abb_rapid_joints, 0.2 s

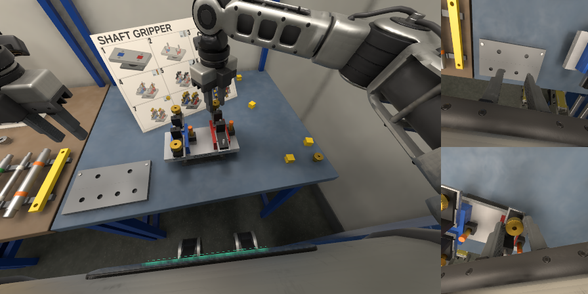R joints 89 16 -84 82 89 -96 -150, 475 -28 135, 0 0 -100, 60 -80 0, 35. L joints 101 72 -85 124 -78 101 -126, 344 284 187, 0 0 -100, 2 -100 0, 36. Torso joints 381. Base. Head -6 54. Camera 112 -7 424, 58 -6 -81, -10 -100 0
T_ROB_R: MoveAbsJ [89.5,15.8,-83.7,82.4,88.6,-95.7,-150.4], vmax, fine, tool0;
T_ROB_R: g_MoveTo 35.1;
T_ROB_L: MoveAbsJ [100.7,71.8,-84.6,123.8,-78.5,100.8,-125.7], vmax, fine, tool0;
T_ROB_L: g_MoveTo 35.7;
Set_torso [380.7];
Set_base [0.0,0.0,0.0];
Set_head [-5.7,54.4];

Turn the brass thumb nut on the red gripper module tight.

T_ROB_R: MoveAbsJ [89.3,16.1,-83.5,82.5,88.5,-95.4,-153.9], vmax, fine, tool0;
T_ROB_R: g_MoveTo 0.9;
Set_base [0.1,0.0,0.0];
Set_head [-5.7,54.2];
